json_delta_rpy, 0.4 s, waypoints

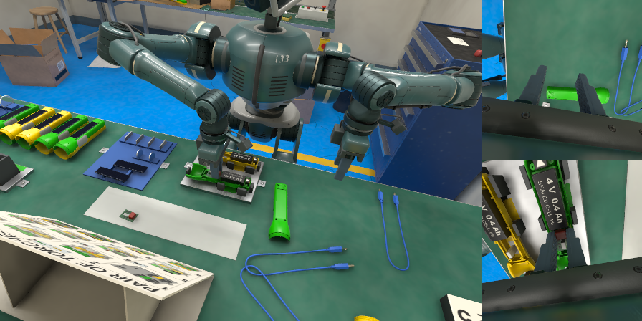R 409 -36 59, -5 3 -100, 100 0 -5, 15. L 369 271 134, 0 0 -100, 100 1 0, 44. Base. Camera 894 137 571, -72 -16 -67, -27 96 6

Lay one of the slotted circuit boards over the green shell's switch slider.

{"right": {"position": {"x": -1.2, "y": 1.3, "z": -3.6}, "rotation": {"roll": -1.5, "pitch": -2.7, "yaw": 0.0}, "grip": 0.09}, "left": {"position": {"x": 0.1, "y": 0.2, "z": -0.2}}}
